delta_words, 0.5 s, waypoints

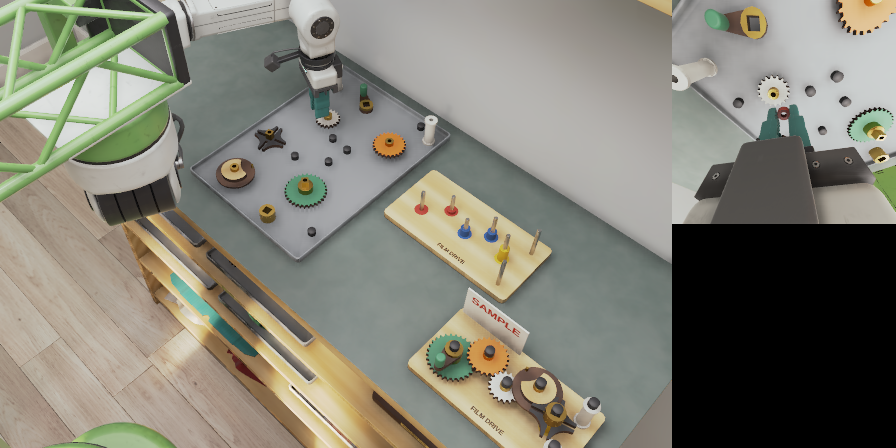R -50 1033 1078, 0 100 0, 35 0 -94, 17. Base. Camera 1916, -1 80 60, 100 2 0

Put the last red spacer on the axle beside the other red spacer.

R right 123 up 24 near 148 ccw 16 close 17 B500500500
